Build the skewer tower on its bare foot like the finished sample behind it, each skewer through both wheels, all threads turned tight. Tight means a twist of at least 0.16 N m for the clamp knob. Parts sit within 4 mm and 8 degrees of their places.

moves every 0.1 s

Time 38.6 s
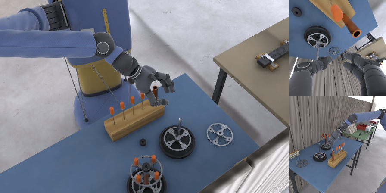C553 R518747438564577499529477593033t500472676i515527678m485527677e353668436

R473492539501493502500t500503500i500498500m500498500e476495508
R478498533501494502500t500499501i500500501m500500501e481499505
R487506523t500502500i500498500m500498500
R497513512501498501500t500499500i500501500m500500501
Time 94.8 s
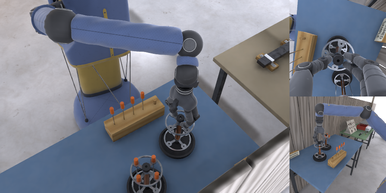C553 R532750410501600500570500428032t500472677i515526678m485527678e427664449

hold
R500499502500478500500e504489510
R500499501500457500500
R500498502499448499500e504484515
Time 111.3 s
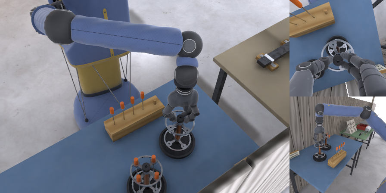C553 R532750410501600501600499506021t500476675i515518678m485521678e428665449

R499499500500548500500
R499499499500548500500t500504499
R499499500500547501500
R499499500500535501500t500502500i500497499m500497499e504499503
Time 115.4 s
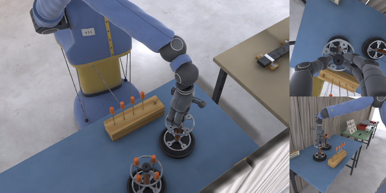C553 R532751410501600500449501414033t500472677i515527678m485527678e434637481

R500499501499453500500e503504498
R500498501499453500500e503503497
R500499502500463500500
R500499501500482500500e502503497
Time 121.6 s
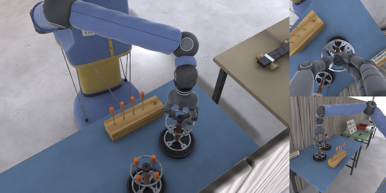C553 R532751410501600501597499477018t500478676i515518678m485520678e428654458

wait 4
Rt500510497i500494498m500493498
Rt500502500i500499500m500499500
Rt500499500i500501500m500501500
Rt500498500i500502500m500502500
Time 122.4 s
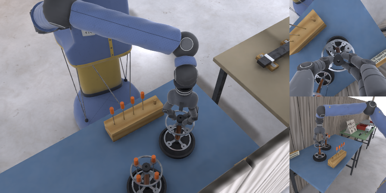C553 R532751410501600501598499479021t500477676i515519678m485521678e428654458

Rt500497500i500504500m500503500
Rt500496500i500504500m500504500
Ri500504500m500504500
Rt500499500
Ri500503500
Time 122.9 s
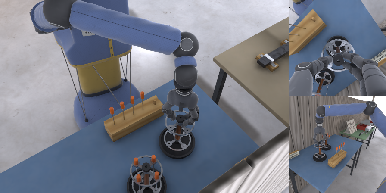C553 R532751409501600501598499478030t500473676i515525678m485526678e428654458

Rt500499500m500501500
R501494502t500497500i500504500m500503500
R502484502
R499475502499498499500
R492474503497496498500t500499500
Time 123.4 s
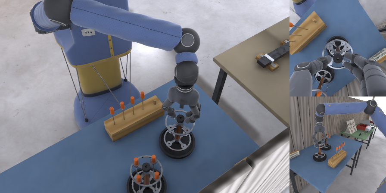C553 R532745410502600500598499479036t500470676i515528678m485529678e428652460

R481480505495493497500e467481501
R469490507493489494500e445479494
R460496509492486493500t500505500i500495500m500495500e428483487
R456499510492485492500e424489485
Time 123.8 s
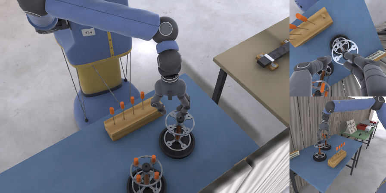C553 R520741412509599491599490495035t500471677i515528678m485528678e405643459

R458499510492484492500t500505500i500495500e425493488
R459499511491484492500t500501500i500499500m500499500e427497491
R459499511491485492500t500505498i500496499m500496499e428500494
R458499511492485492500t500501500i500499500m500499500e428504495
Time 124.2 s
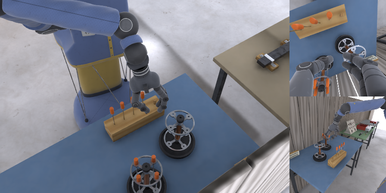C553 R502740416524595482596479519026t500476676i515523678m485524678e373640456

R458499510492485492500t500505499i500496499m500496499e428508497
R458499509492485492500t500509497i500493498m500493498e429512499
R459500510492485493500t500499500i500500501m500500501
R459500510491485493500t500497502i500502501m500501501
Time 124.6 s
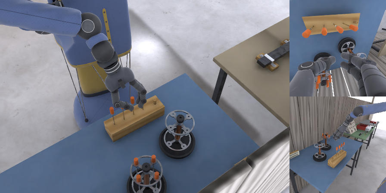C553 R484740419539589477586473543014t500482674i515518677m485519677e343644457

R459500510491485492500
R458500509492484492500t500498501e425531507
R461501508492485493500
R469504507493488494500
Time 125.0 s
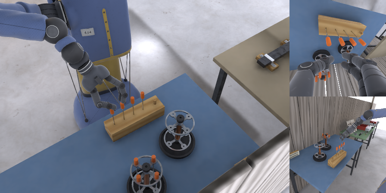C553 R467740423555580476571471565022t500477677i515522678m485521678e312656460

R480509505495492496500
R492515502498495498500
R501515501
R502508500
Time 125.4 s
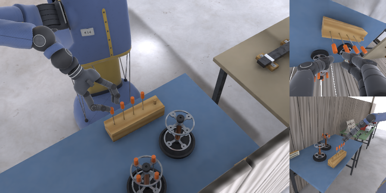C553 R462746424560577477564471572022t500477676i515522678m485521678e303664459

hold
R500498502
hold
R501501501
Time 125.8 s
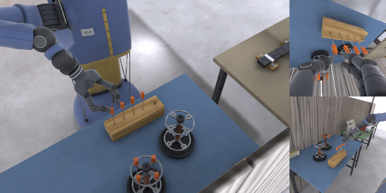C553 R462746424560577477564471572022t500477676i515522678m485521678e303664459

R500507500e499503499
R500512500
R500512500
R500510500
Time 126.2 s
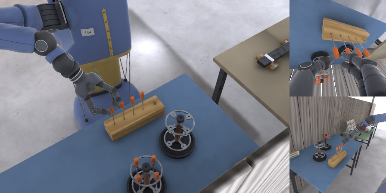C553 R462751423560577477564471571022t500477676i515522678m485521678e303666458

hold
hold
Rt500502500i500498500m500498500
Rt500505500i500495500m500496500
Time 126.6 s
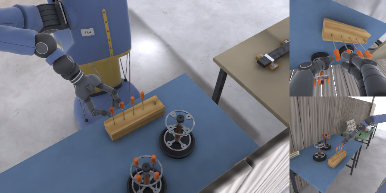C553 R462752423560577477564471571021t500477676i515522678m485521678e303666457

Rm500495500
Rt500505500i500495500m500495500
Rt500505500i500495500m500495500
Rt500505500i500495500m500495500
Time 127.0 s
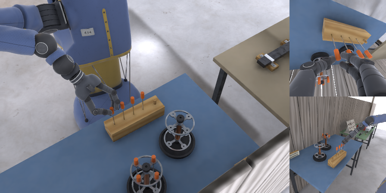C553 R462752423560577477564471571010t500483677i515516678m485515678e303666457

Rt500499500i500499500m500495500
Rt500499500i500500499m500495500
Rm500495500
Rt500502499i500498499m500500499
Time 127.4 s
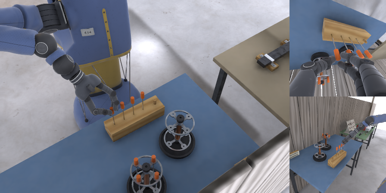C553 R462752423560577477564471571008t500483677i515516678m485510678e303666457

Rt500505498i500496499m500499499
Rt500507497i500494498m500498498
Rt500508497i500493498m500496499
R501489502
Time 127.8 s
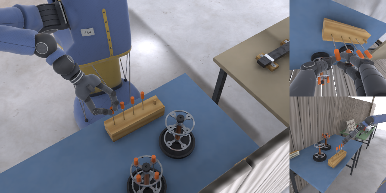C553 R462752423560577477564471571004t500485676i515516678m485508676e303666457

R501477501i500492498
R500468501e496490511
R500465501e497488512
R501466501500500501500e497490510
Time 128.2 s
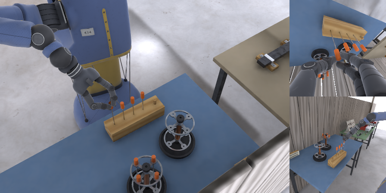C553 R461741423560577477564471572003t500485676i515516678m485506676e302662461

R501471501e498493508
R501480501e497497505
Re497500502
hold
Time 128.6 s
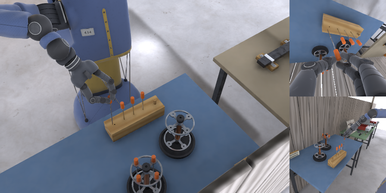C553 R461733423559577478564472571002t500486676i515516679m485506676e302659464

hold
R509492496500497500500
R519484491500494501500t500505499
R530477486501492501500t500504499i500493498e526490491
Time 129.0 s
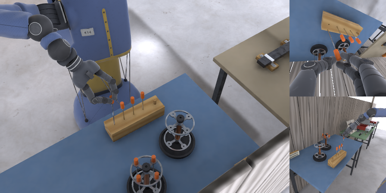C553 R465730421560578480561472574002t500486676i515516679m485506676e306658463

R537473484501490501500m500501500e532488490
R540470485500488501500e536488489
R541469489500488501500t500503498e538488489
R543469493501488500500t500503499e540489489
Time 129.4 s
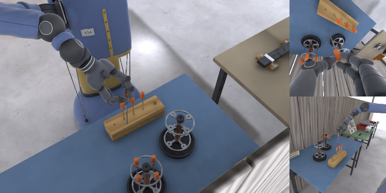C553 R481718414560579491549472583003t500485676i515516679m485506676e322651458

R545470497501488499500e542490490
R546471501500488499500
R547471504500488499500
R547471506501488499500
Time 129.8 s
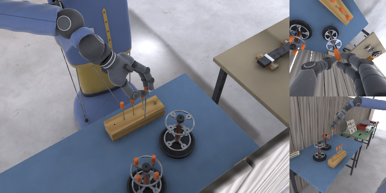C553 R501706414561579504533471590004t500485677i515515679m485506676e342646455

R547472506501488499500e548493495
R548478505500488499500e550495496
R549484504500488499500e551500494
R550495500501488498500e552508489
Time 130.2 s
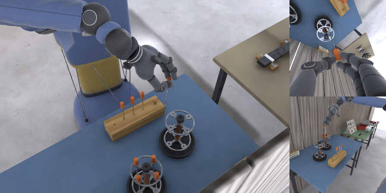C553 R518698416560579514518470594004t500485677i515515679m485506676e364643453

R549505498501488498500
R544514497501490498500
R536518498501492497500
R521519499500495498500
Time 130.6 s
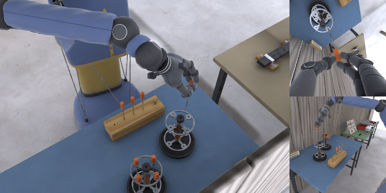C553 R540702414557577527500467595004t500485677i515515679m485506676e384649448

R508517501
R502509502
hold
R501499502
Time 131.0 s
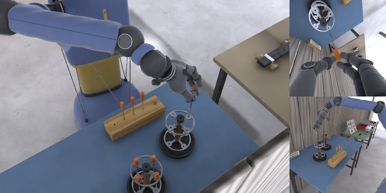C553 R542707414558577527498468595004t500485677i515515679m485506676e385651446

hold
hold
hold
R500499502
R501500503
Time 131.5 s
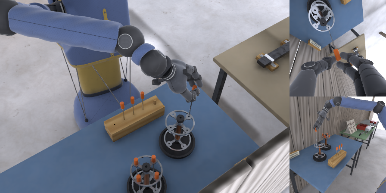C553 R542707414558577527498468595004t500485677i515515679m485506676e385651446

R501500504
R501501505499500500500
R501501504
R501502503
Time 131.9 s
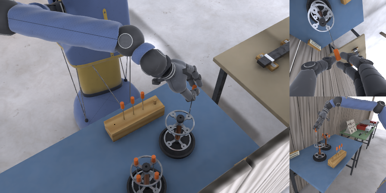C553 R542708415558577527498468595004t500485677i515515679m485506676e385651446

R500503502
R500503502
R501503501
R501503502
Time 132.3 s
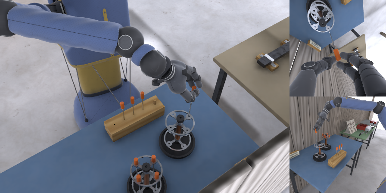C553 R542710415558577527498468595004t500485677i515515679m485506676e384652446

R501503502
R500503502
R500503501
hold
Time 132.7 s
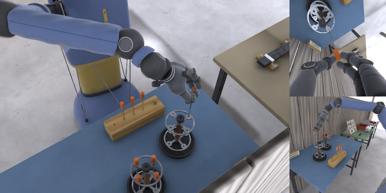C553 R542711415558577527498468595004t500485677i515515679m485506676e384653445

hold
hold
R501510502
R501521502e498510492
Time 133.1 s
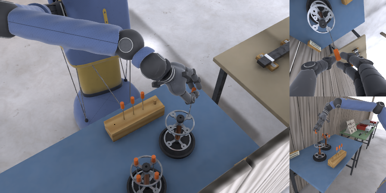C553 R542712415558577527498469595004t500485677i515515679m485506676e384653445

R500529501500500499500e498512490
R500528501
R500530502
R500531501
